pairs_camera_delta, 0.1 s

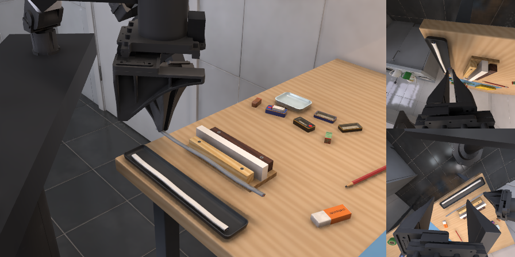R -86 -41 541, -7 82 56, -2 -56 83, 75. L -58 -6 778, 29 94 -15, 71 -11 70, 9. Camera 474, 0 -85 -53

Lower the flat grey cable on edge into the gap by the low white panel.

R: position x=+0 y=+0 z=+0 | L: position x=+7 y=-15 z=+2 rotation rx=-7.6 ry=-3.4 rz=+6.3 grip=-9
